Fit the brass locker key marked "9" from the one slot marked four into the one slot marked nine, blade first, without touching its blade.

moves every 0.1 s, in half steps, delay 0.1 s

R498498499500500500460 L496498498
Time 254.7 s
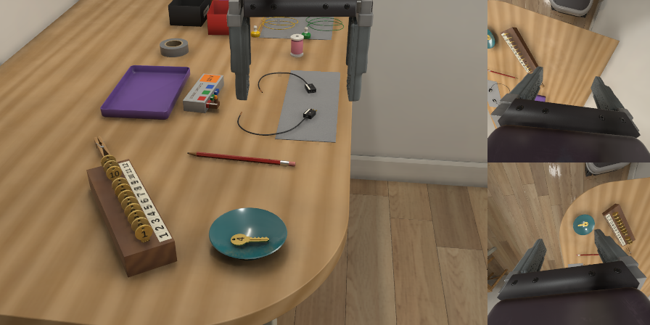C534 R511567377500600499400500508094e485453344 L399553397499600499400499508094e379444354

R488504503500490500460
R472512509500474500460 L499498497
R456520515500456500460
R444526521501442498460
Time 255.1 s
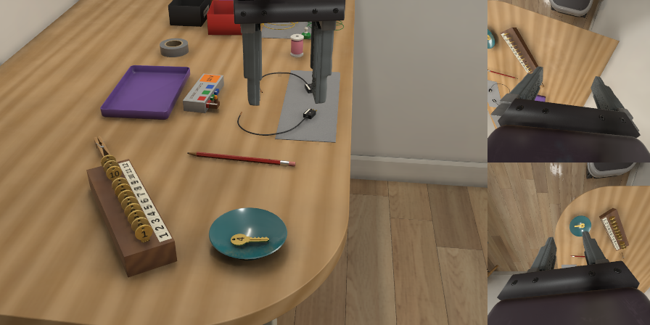C534 R506570379499600499401499489022e483455347 L399552396499600499400499508094e379444354

R438530525503436499486
R436534524502434501500
R437536522500434500500
R439536523500434500500
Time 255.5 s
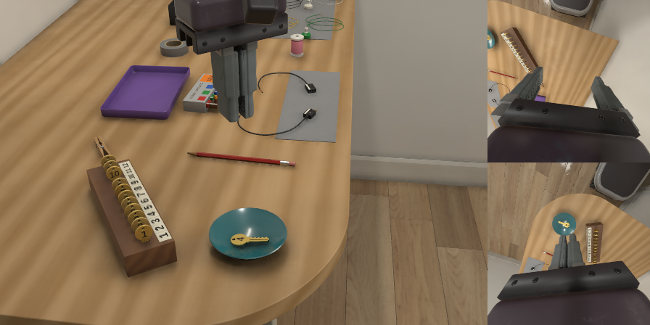C534 R493578385500600499418500443006e477460354 L399552396499600499400499508094e379444354

R439536523502434501500
R439538523502436501500
R441540524502436501500
R442542522502434501500
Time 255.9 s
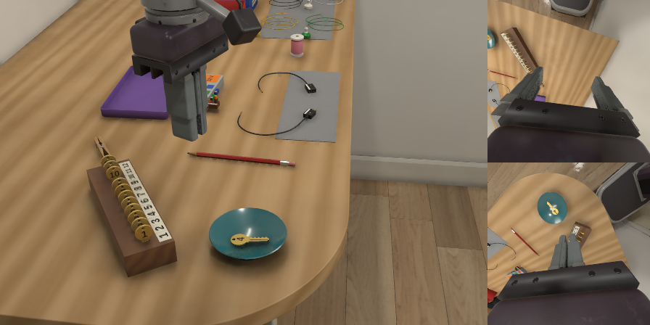C534 R481585390500600499450499413006e471465359 L399552396499600499400499508094e379444354

R444544521502434501500
R445546519502434501500
R447548520503434499500
R452552520503434499500
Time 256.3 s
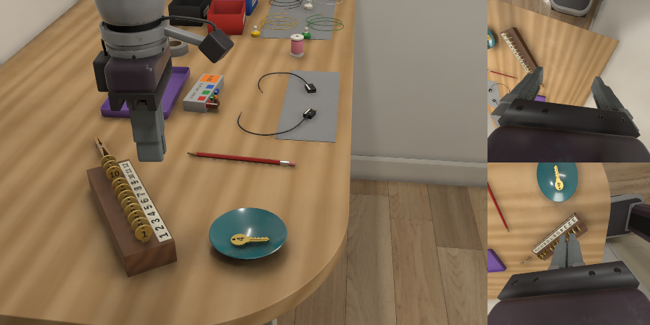C534 R468597395500600499505499400006e462476367 L399552396499600499400499508094e379444354

R459550517502440501500
R469544510502452501500
R480530506502468501500
R489518504
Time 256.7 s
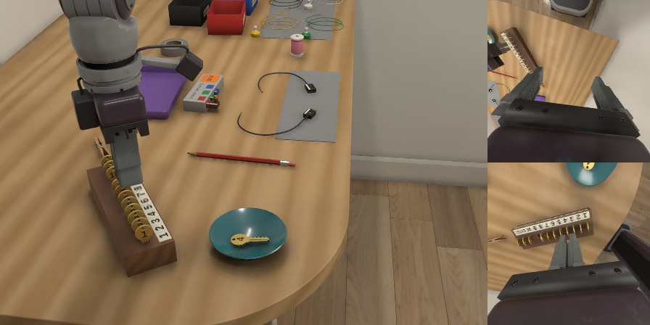C534 R461607398500600500541500409006e458485370 L399553397499600499400499508094e379444354

R495506502
R496500498
hold
hold
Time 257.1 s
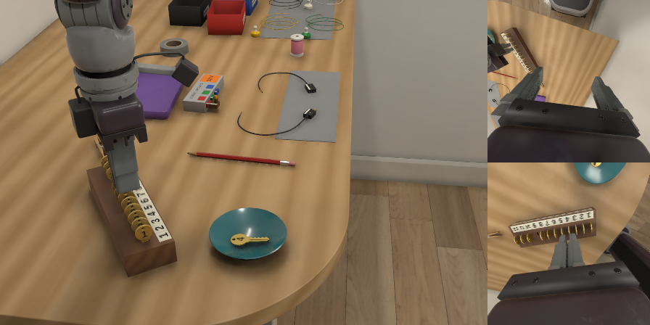C534 R461608398500600500542500409006e457486371 L399552396499600499400499508094e379444354

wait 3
R499496497
hold
R499498497
hold
hold
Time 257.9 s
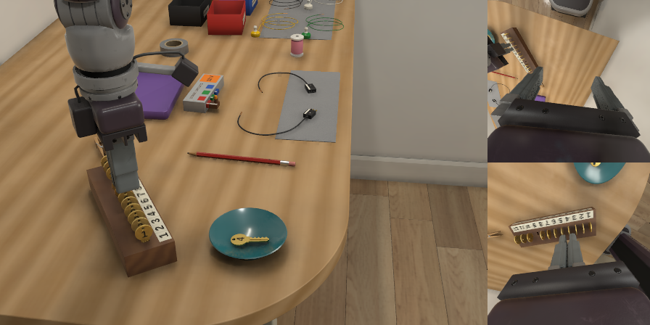C534 R461608398500600500541500409006e457486370 L399553396499600499400499508094e379444354

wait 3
R501508498498498499500
R504518500
R504520500
R503520497
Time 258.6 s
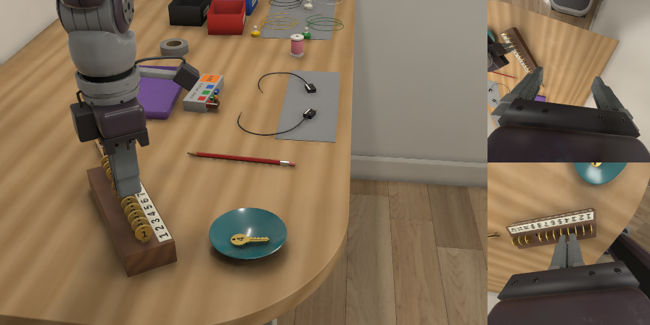C534 R461610399500600499542499409006e458488371 L399552396499600499400499508094e379444354

R501518498
R499518497
R498516499
R498516499
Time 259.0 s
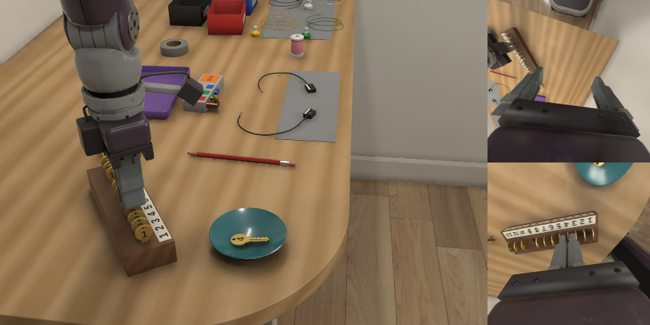C534 R462615398500600499542499409006e458494372 L399552396499600499400499508094e379444354

R498512499
R499510497
R499506497
hold
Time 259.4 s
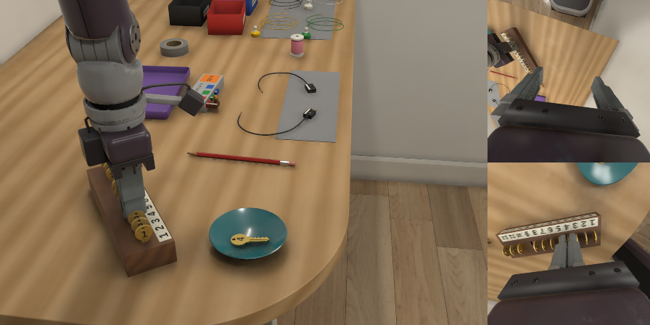C534 R462618399500600499542499409006e458496372 L399553396499600499400499508094e379444354

hold
hold
hold
R500498500498500499497
hold
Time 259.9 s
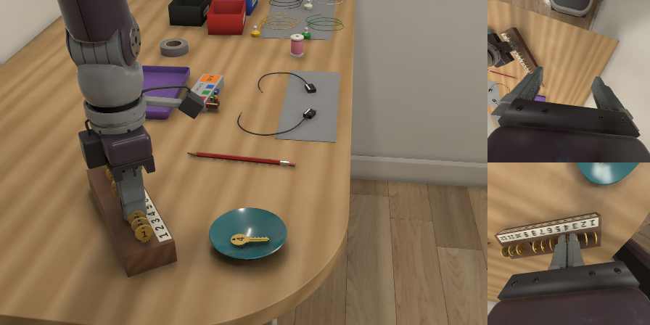C534 R461618398500600499542499409006e458496372 L399553396499600499400499508094e379444354

R499498497
hold
R499496497
R499492497
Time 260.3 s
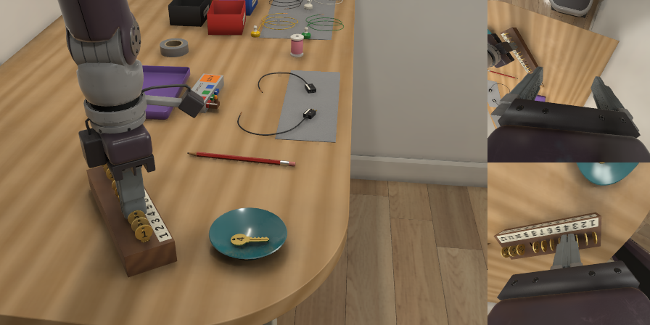C534 R462618399500600499542499409001e458496372 L399553396499600499400499508094e379444354

R499484497
R499478497
R498470499
R498462499
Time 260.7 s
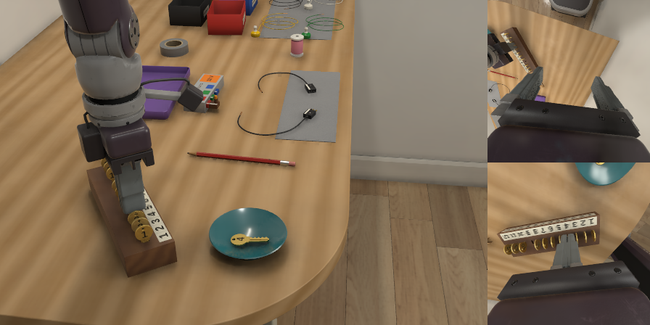C534 R462615398500600499542499409001e458492372 L399553396499600499400499508094e379444354

R497456501
R497450503
R488454521
R476468548
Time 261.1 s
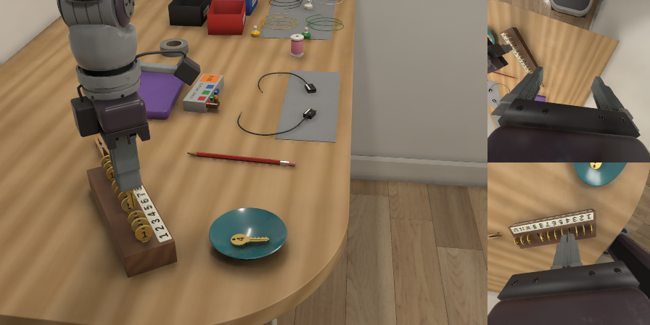C534 R461605400500600499542499409001e457484370 L399552396499600499400499508094e379444354

R468486567500500500500
R464500569
R471512555
R483522532
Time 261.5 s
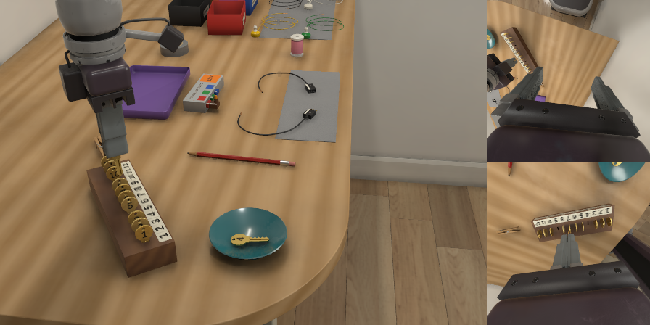C534 R454603414501600498542498409001e452490374 L399553397499600499400499508094e379444354

R492528512
R497528501
R499522497
R501514498
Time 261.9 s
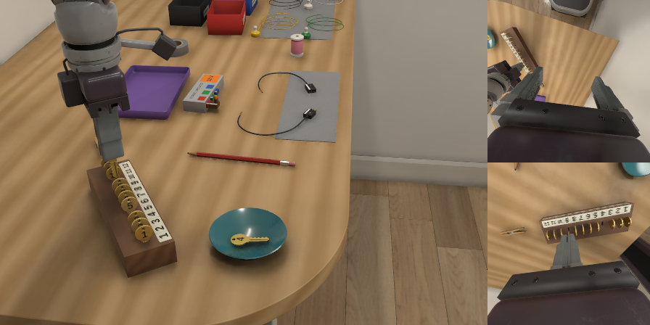C534 R453609417501600498542498409001e451496375 L399552396499600499400499508094e379444354

R501506498
hold
hold
hold
hold
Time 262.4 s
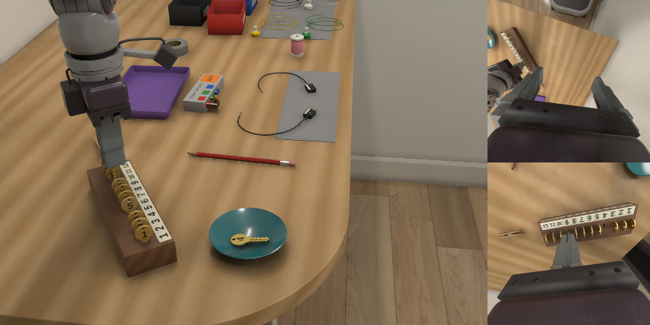C534 R453611417501600499542499409001e451498375 L399552396499600499400499508094e379444354

hold
R499502497
R499504497
R500506500
R500508500
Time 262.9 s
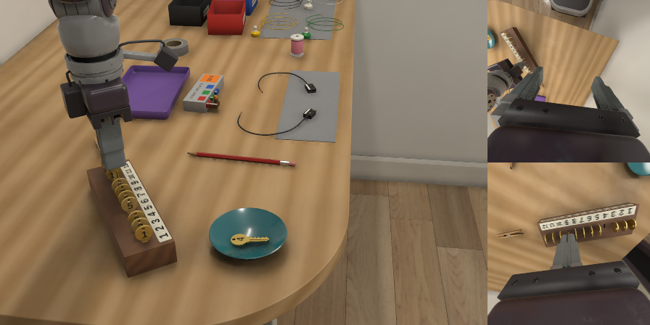C534 R453612417501600499542499409001e451499375 L399552396499600499400499508094e379444354

R499512497
R499514497
R499514497
R499516497
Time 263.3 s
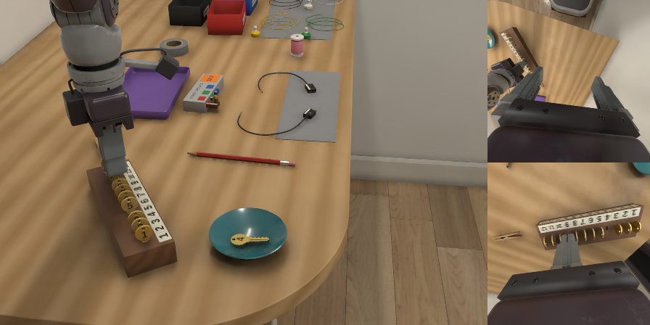C534 R453616417501600499542499409001e451502375 L399553396499600499400499508094e379444354

R499514497
R498510499
R498506499
R499502497
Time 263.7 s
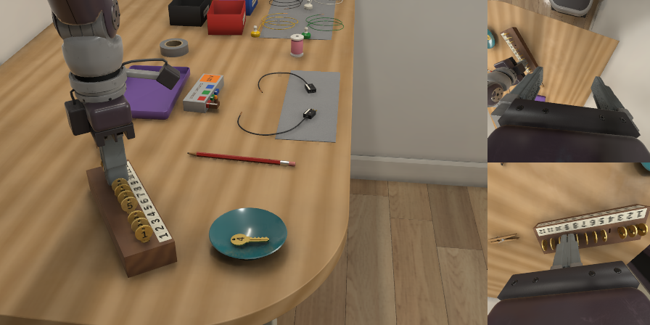C534 R453618417501600499542499409001e451505375 L399553396499600499400499508094e379444354

R499500497
hold
hold
R499500497500500500507
hold
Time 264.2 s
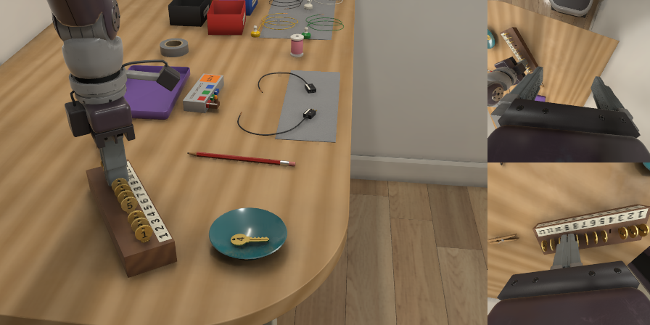C534 R453619417501600499542499409001e451505375 L399552396499600499400499508094e379444354

hold
hold
R501492498
R501486498
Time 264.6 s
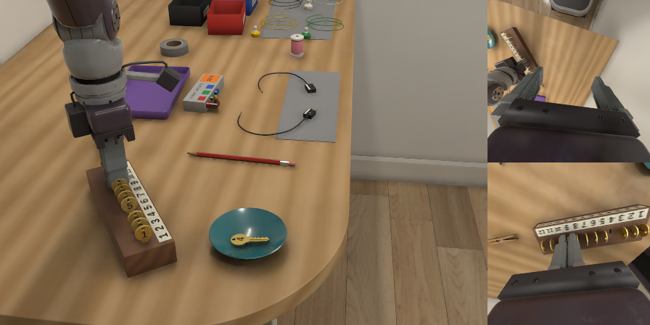C534 R453619417501600499542499409006e451505375 L399553397499600499400499508094e379444354

R499476497
R498464499
R498454499
R499446497
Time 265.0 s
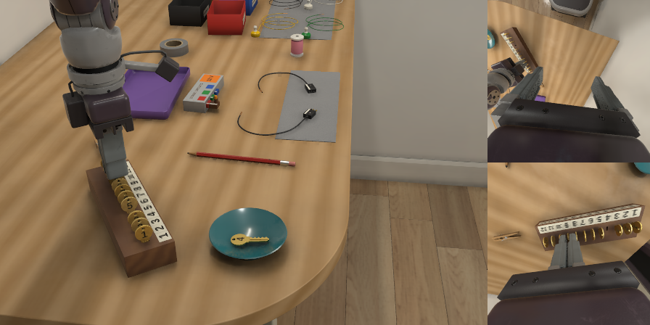C534 R453614417501600499542499409006e451501375 L399553396499600499400499508094e379444354

R499448497500500500524
R499458497
R499474497
R500488500
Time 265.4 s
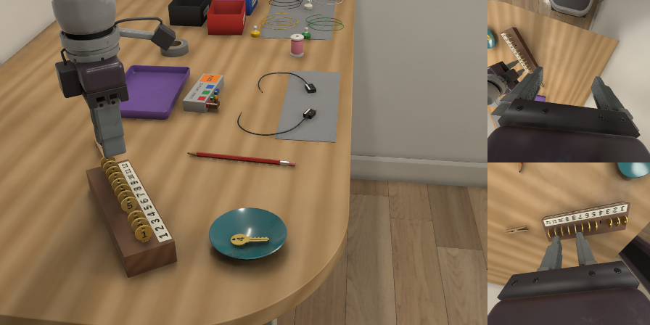C534 R453603417501600500542499409030e451490374 L399552396499600499400499508094e379444354

hold
hold
hold
hold
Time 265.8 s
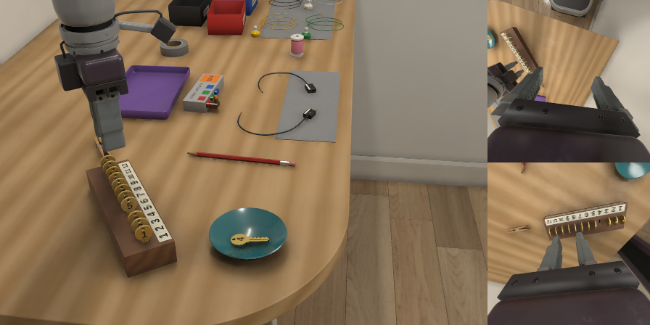C534 R453603417501600499542499409030e451490374 L399553397499600499400499508094e379444354

hold
hold
R499498497
hold
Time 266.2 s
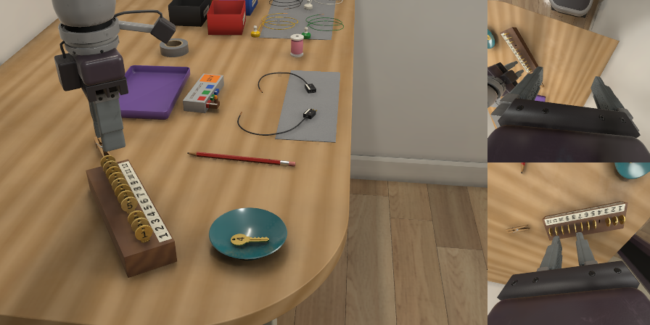C534 R453603417501600499542499409030e451490374 L399552396499600499400499508094e379444354

hold
hold
